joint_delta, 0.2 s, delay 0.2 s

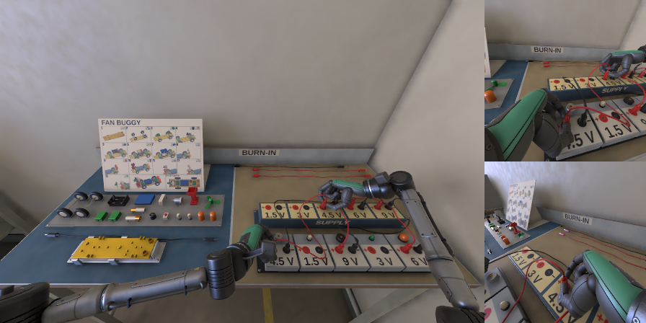R joints 30 28 5 71 76 -86 -21, 527 -279 64, -25 60 -76, 91 41 3, 1, tips 17 34 107, 18 56 109, 6 45 62, -10 43 56, -22 41 51. L joints 41 34 -79 119 -2 -54 111, 390 -91 43, 7 -67 -74, -100 -7 -3, 2, tips 18 -33 107, 19 -55 109, 6 -46 62, -10 -43 56, -22 -42 50. Torso joints 271. Base. Head 0 31. Camera 131 1 541, 81 0 -59, 0 -100 0

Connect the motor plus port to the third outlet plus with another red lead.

R493495502486500511479499t503523485i505478483m500500500r500500500l500500500 L485494497481473512510498t502478485i506523481m500500500r500500500l500500500 B500500500
